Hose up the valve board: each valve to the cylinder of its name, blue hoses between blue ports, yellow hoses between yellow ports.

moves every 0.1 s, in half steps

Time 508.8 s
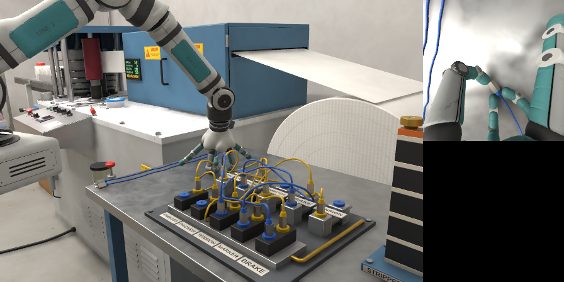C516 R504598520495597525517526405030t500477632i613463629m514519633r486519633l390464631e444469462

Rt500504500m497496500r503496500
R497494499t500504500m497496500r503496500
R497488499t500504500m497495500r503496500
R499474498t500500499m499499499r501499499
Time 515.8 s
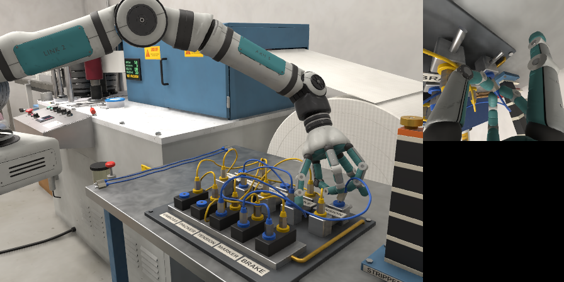C516 R568580425517581444536442427017t500487629i595469643m512513632r488514633l410471645e465489440

Rm495495497
R497498499500500500500m495496497
hold
R497500499t500501500
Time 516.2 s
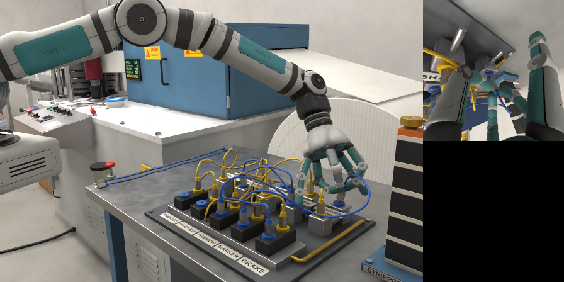C516 R568580425517581444536442427015t500487629i595469643m511511632r488512633l410471645e465489440

hold
Rm495498498r506497497
Rr506496497
Rm495498498
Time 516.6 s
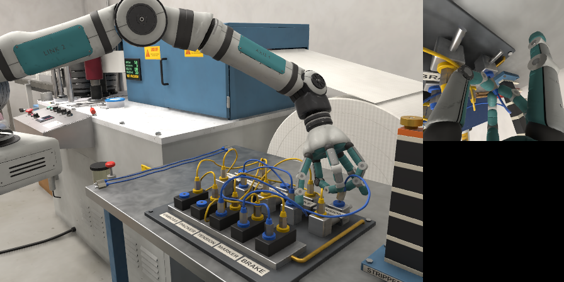C516 R568580425517581444536442427013t500488629i595469643m512510632r488512633l410471645e465489440

hold
Rt500501500
hold
Rm494498497
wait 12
R494506500501500502500
R492510501504500505500t500503499i501500499m493496496r507494495
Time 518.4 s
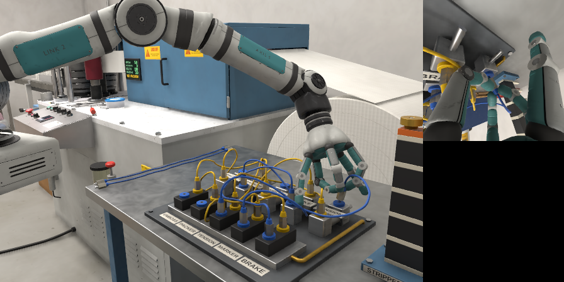C516 R568580425517581444536442427013t500489629i595469643m512510632r488512633l410471645e465489440

R492508501515500509500t500504498m492495495r508493494
R493506499522500512500t500504498i500500499m492494495
R494504492534500514500i498500501r508493494
R496502491542498513500i496501502
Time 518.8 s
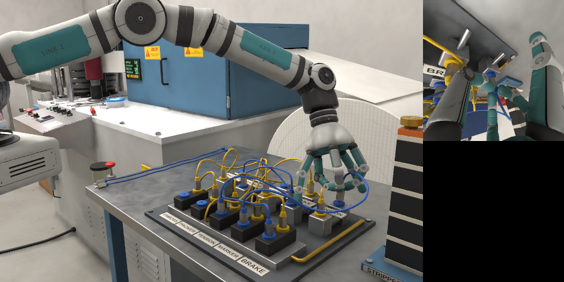C516 R567580425510590458540458419010t500491629i594470643m511510631r489511632l410471645e466488435

R494500492539496510500t500501500i496501502m493496497r507495496l499499500
R494498496533496506500t500499501i499500500m495498499r505497498l497499499
R493498499530498505500t500498501i505498497m496499499r504499498l493497497
R494500500528498506500i509497495r504499499l491497495
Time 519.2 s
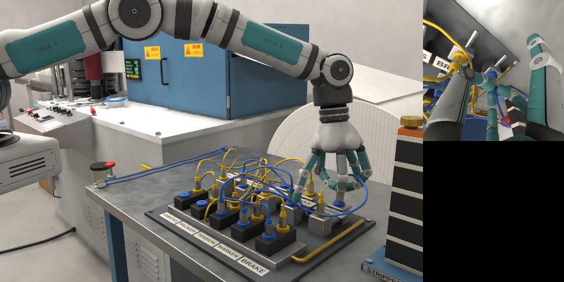C516 R567579425506598483543482412009t500489630i592470644m510509631r490509632l407470644e466486428

R496500500527500508500l492497495
R496498500521500509500t500502499
R496500500513500505500t500503498m497498499r502499500l498500499
R496500500i499500500m496498498r504498498l501500500
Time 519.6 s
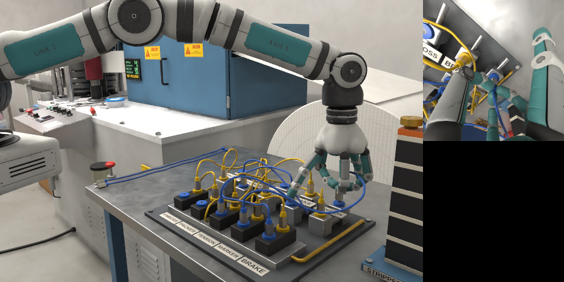C516 R566579426501600498544498410008t500489630i600467640m509509631r492509631l400467639e467489424

Rm496497498r504497498l502501501
Rt500503498i498501501m495496497r504497497l503501502
Ri498501501r504496497
R497502499503500501500t500504497i500501500m495496496r505496496l500500501
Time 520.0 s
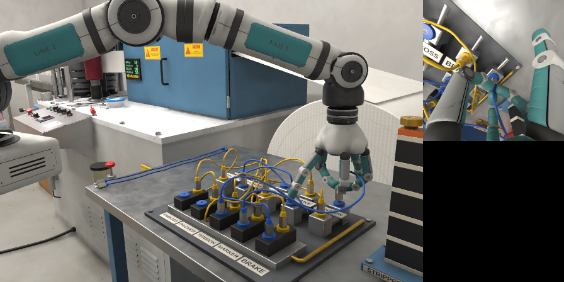C516 R566579426501600499544498410007t500489630i598468640m508509631r492509631l402468640e467489424

R497502497503500503500t500505497i501500499l499500499
R497504497t500505496i502499499m494495496r505495496
R497508497t500506496m494495495l499500499
R495512498r506495495
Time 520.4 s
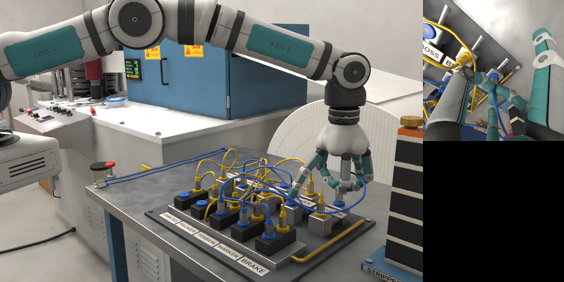C516 R567579425500600500544500410007t500489630i599468639m508509631r492509631l402468640e468490423

R494516500t500507495m494494494r506494494
R494522500
R494526500i498501501m493493494r507493494l501500501
R496528500t500508494l502500501
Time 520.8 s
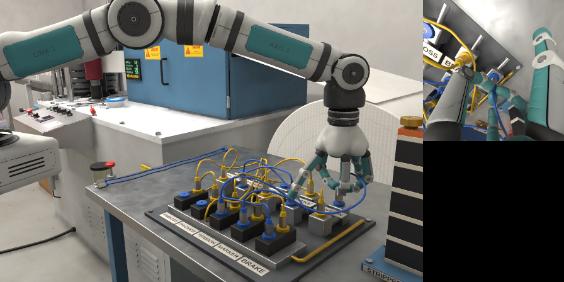C516 R566580425501600500544500410007t500488630i599468640m509508630r492508630l401468640e468490423

R494530500
Rt500510493i498501501m492493494r507493494l503501501
hold
Ri498501501m492492493r507492493l502501501
Rt500511492i498500501m491491493r508491493
R494520500i498501502m491491492r508491492l502501501
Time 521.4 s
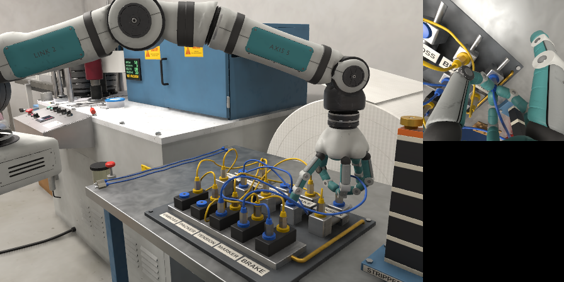C516 R567581425501600500544500410007t500488630i595469642m509509630r492509630l405469642e468491423

R494510500501500502500
R496500500500500500500t500512491i498501502m491490492l502501502
R496496500t500513490i497501501m490490491r509490491l502501502
R496494500t500510492i498500501m492492493r507492493l502500501
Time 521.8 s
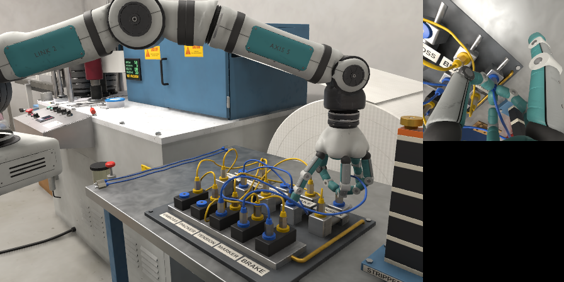C516 R567580425501600500544499410007t500489631i592470644m508508631r493508631l407470643e468490423

Rt500503497i501500500m497497497r502497497l501500500
Rt500499499i502499499m500500499r500500499l499500499
Rm501501499r499501499
Rt500498499
Rt500498500m501501499r499502500
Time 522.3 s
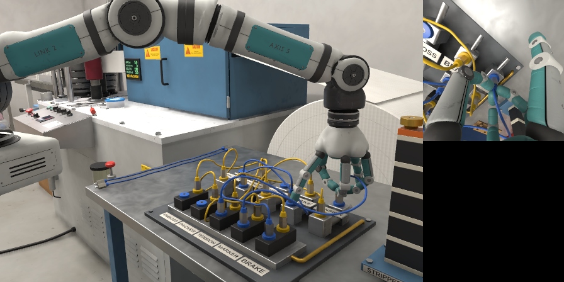C516 R566580425501600500544500410009t500488630i594469643m509509631r492509630l407470643e467489423

Rt500496500m502503500r498503500
Rt500493501i507498496m504506501r496507501l493498496
Rt500489502i512496492m505510502r494510502l487496492
Rt500487502i513496491m506511502r493512502l485495490
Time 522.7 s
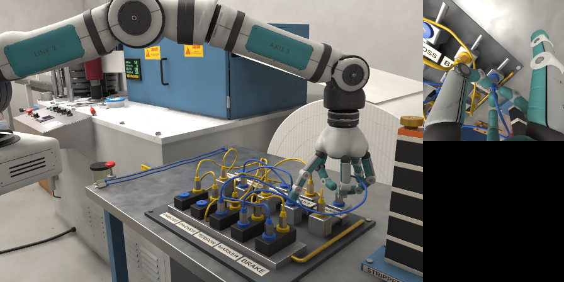C516 R566580425501600500544500410022t500480631i599468640m512514631r489515631l401468640e468490423

Rt500487503i511496491m507512502r492512502l488496491
Rt500488506i508497493m507511506r492511506l492497494
Rt500489508i506498495m508511509r492510509l495498496
Rt500492508m506509509r494508509
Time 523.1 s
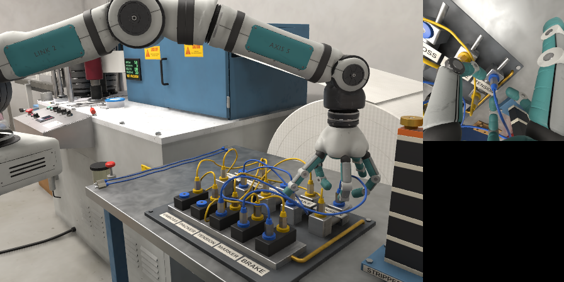C516 R566580425501600500544500410053t500465637i611464631m520528637r480528637l388464630e468490423

Rr496505506
hold
hold
hold
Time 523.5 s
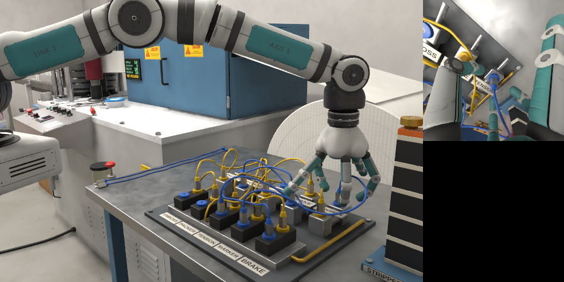C516 R566580425501600500544500410065t500461642i613463629m524533643r476533643l388464630e468490423

hold
Rt500498501
hold
R497496499
R497494499
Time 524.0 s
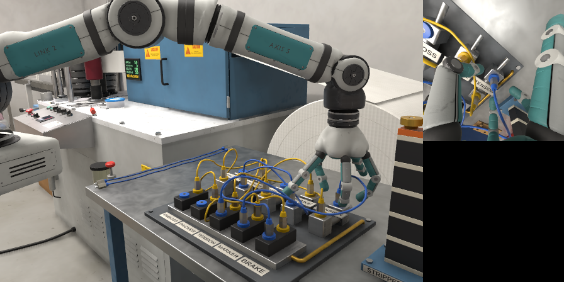C516 R566580425501600500544500410066t500459643i613463629m524533643r476533643l388464630e468490423

R499492498
R502492499
R502490499
R504486498
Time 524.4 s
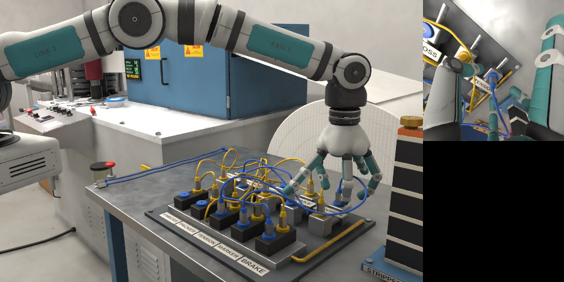C516 R567579425501600500544500410066t500459643i613463629m524533643r476533643l388464630e468490423

R506480498
R505478496501500502500
R506478498
R506480498
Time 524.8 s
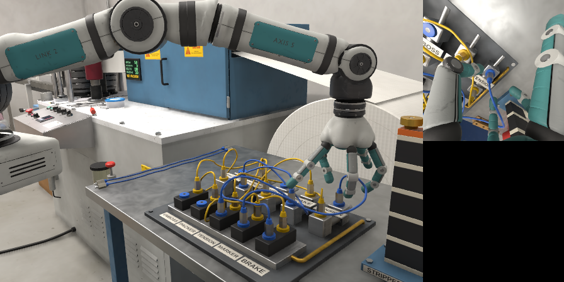C516 R569575424500600500544500410066t500459643i613463629m524533643r476533643l388464630e469493423

R504476498
R501470497
R499464498
R497460499
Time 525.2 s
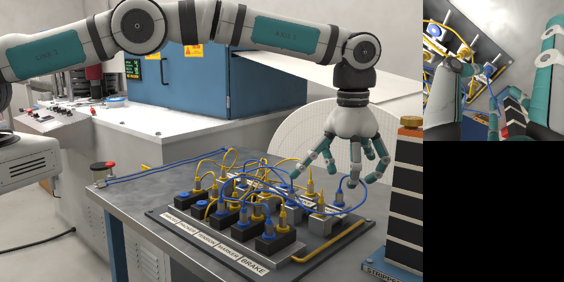C516 R570569424500600500544500410066t500459643i613463629m524533643r476533643l388464630e469493423

R497454499
R496446500
R494444500499500498500
R494458500
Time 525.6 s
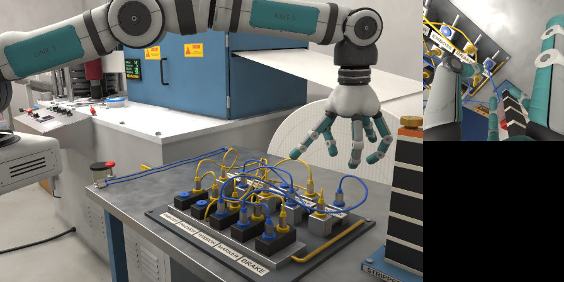C516 R570558424501600500544500410066t500459643i613463629m524533643r476533643l388464630e467489423

hold
hold
R497498499
hold
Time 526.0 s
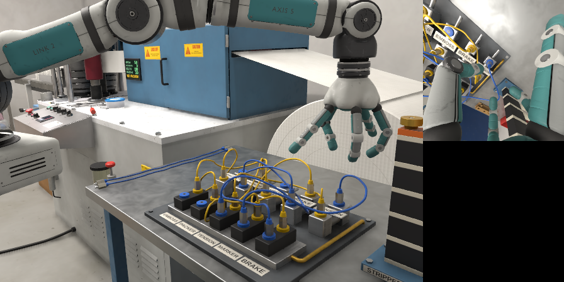C516 R569556424501600500544500410066t500459643i613463629m524533643r476533643l388464630e467488423

hold
hold
R478476509500494500500t500503496m498497496r502497496
R456458518500488500500t500507492m496494492r504494492
R435460527501482497500t500510490m494492490r506492490
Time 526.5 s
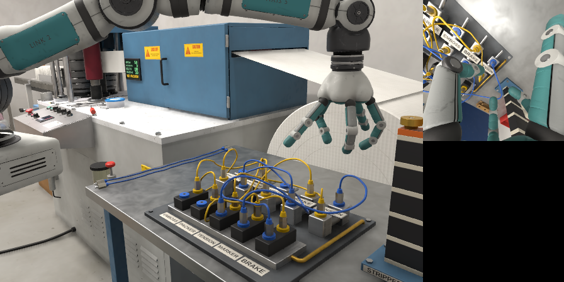C516 R565552426501600500548500412059t500462640i613463629m522530639r478530640l388464630e463478424

R422476532500480500500t500509494m499499499r502498498
R414484538500476500500t500505499i499500501m497497499r503497499l501500500
R402492545501468502500t500496503i500500499m499499498r501499498l499500499
R391496550501462502500t500497499m498497496r502497496
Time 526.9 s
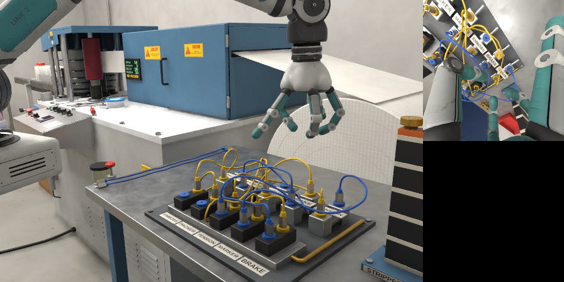C516 R546548435502600500564499424047t500469635i612463630m518526635r481526635l390464632e448458427

R387500551500458500500t500499497i501500499r501498497l497499497
R386502550501456502500t500503497m499498499r501498499
R384504550500454504500t500504499
R387504551500454504500t500504499i502499498m497496498r503496498l498499498
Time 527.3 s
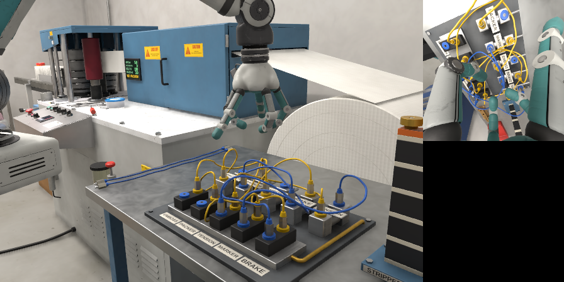C516 R522549446501600501586499450043t500469633i611464631m517524632r483523632l390464632e430444430

R387502551502452506500t500498500i502499498m500500501r501500500
R387502551503450507500t500501500m500500501
R389502551501450508500i503499497m501501501r499501501l497499497
R391502550501450508500
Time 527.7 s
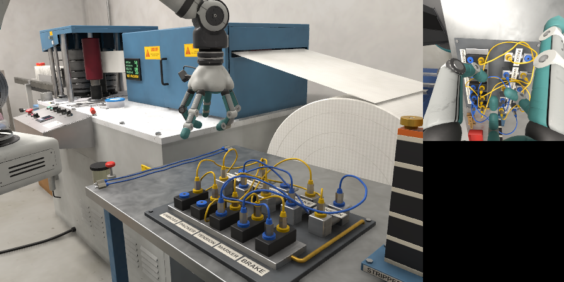C516 R497550458497600501599503486041t500471633i611464631m517523633r484523632l389464631e414436431

R390502552500450511500
R390502552498450512500
R390504552498452512500
R390504552498456512500
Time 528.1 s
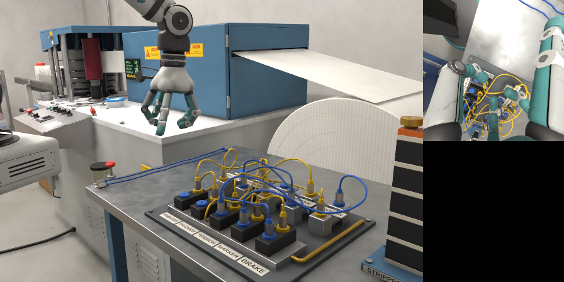C516 R472551470490600497597510524041t500472632i611464630m517523633r483523632l389464631e402433431

R390502552498458510500
R390502552498460510500
R392504552496464510500
R392508552496468510500
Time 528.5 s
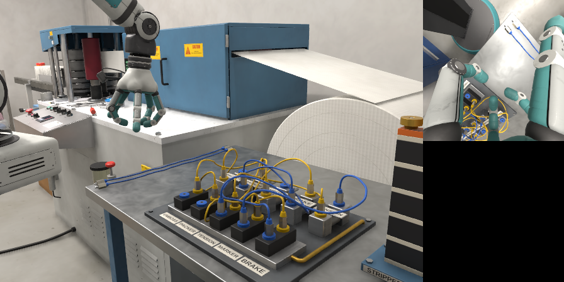C516 R447552481486599491584517552041t500472632i611464630m517523633r483523632l389464631e394431431

R392514552497472508500
R397528549497480508500
R410552544497492508500
R434576534496500506500
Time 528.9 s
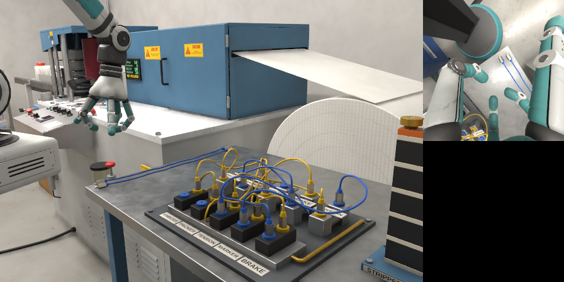C516 R424559491483597485574522563041t500472632i611464630m517523633r483523632l389464631e393432436

R468596518498502505500
R495602504500500504500
R504590498
R502572499
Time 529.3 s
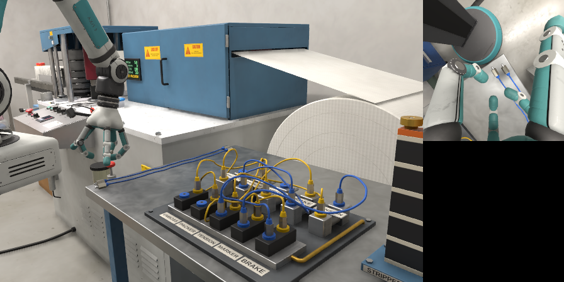C516 R420580494481597483573526563041t500472632i611464630m517523633r483523632l389464631e402438452

R502552499
R501534497
R501514497
hold
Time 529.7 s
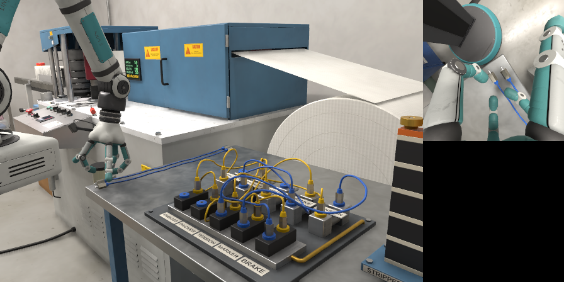C516 R420588494481597483573526563041t500472632i611464630m517523633r483523632l389464631e405441458

hold
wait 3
R501500497
R502500495
hold
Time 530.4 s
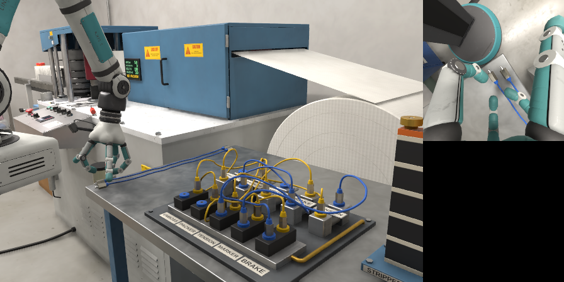C516 R421588494481597484573525563041t500472632i611464630m517523633r483523632l389464631e405441458

hold
hold
R495520493498506501500
R492542486498512501500
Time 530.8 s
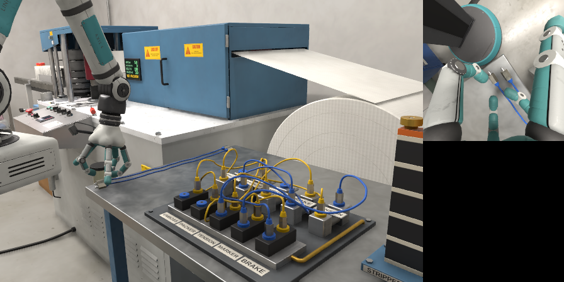C516 R420592493480597483575526560041t500472632i611464630m517523633r483523632l389464631e406442459

R495540489
R500526496
R499514498
R499506498t500502500i501500499m499499500r501499500l499499498
